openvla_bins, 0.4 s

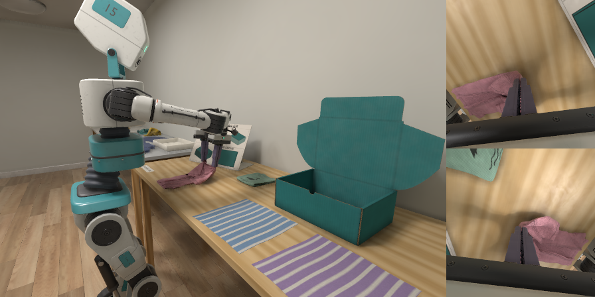R -45 85 1205, -19 96 19, -70 0 -72, 3. L -111 64 1305, -7 100 2, 92 6 40, 3. Base. Camera 405, 0 -98 -20

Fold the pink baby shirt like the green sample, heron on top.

144 147 142 121 128 137 0 144 147 142 122 125 138 1 128 128 128
